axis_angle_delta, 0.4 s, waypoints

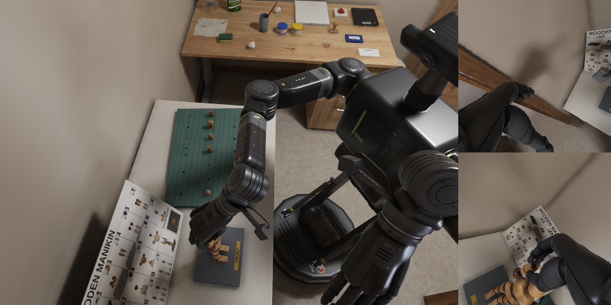R 620 56 326, 6 0 -100, 100 5 6, 12, tips 14 32 124, 24 59 125, 6 59 125, -10 42 56, -22 42 51. L 434 265 527, 0 0 -100, -87 -50 0, 96, tips 15 12 123, 21 -106 124, 4 -106 125, -13 -107 122, -28 -104 102. Base. Camera 649 271 1050, -22 -51 -83, -91 41 -1

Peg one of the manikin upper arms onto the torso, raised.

right position: 0.0 0.0 -1.2; rotation: -0.52 0.84 0.13 0.5; gripper: 0.0; thumb: 0.1 1.6 -0.5; index: -0.1 -0.8 -0.2; middle: 0.0 -0.7 -0.3; ring: 0.0 0.0 0.0; little: 0.1 -0.1 0.1
left position: 0.0 -0.1 0.0; rotation: 0.78 -0.06 -0.62 0.4
base: 0.0 0.1 0.0
